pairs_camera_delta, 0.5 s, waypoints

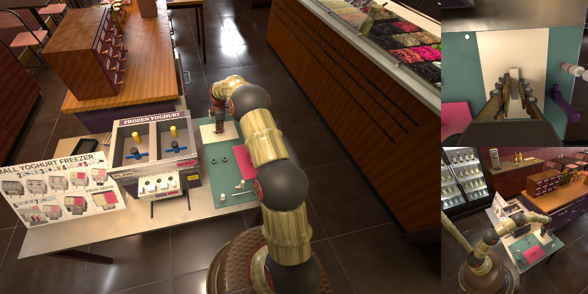R -10 -106 1120, 0 58 81, -21 -80 57, 17. Base. Camera 887, 0 -58 -82

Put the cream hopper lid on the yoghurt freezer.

position x=-33 y=-114 z=-160 rotation rx=+0.0 ry=+12.6 rz=+17.4 grip=-17 | base forward=+0 left=+0 turn_left=+0.0
